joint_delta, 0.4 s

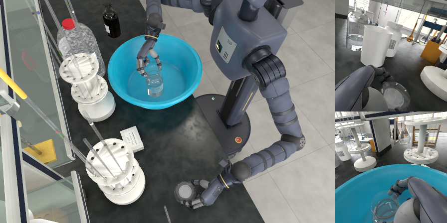R joints 66 56 -62 131 -114 54 -100, 448 -52 151, -12 66 -74, 98 17 0, 55, tips 16 11 125, 24 82 125, 6 81 126, -10 43 56, -22 42 51. L joints -20 44 29 112 -130 39 -117, 507 475 37, 66 -49 -57, -65 -76 -8, 54, tips 15 -16 124, 23 -91 125, 6 -80 125, -10 -43 56, -22 -41 51. Torso joints 633. Camera 655 622 997, -19 -46 -87, -92 38 0

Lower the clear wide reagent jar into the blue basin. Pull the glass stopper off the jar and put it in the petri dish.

R502500501500503501499536t499483499i500518500m500519500r500497508l501497506 L498502505503502504502542t501530498i500486499m500476500r500502505l501502505
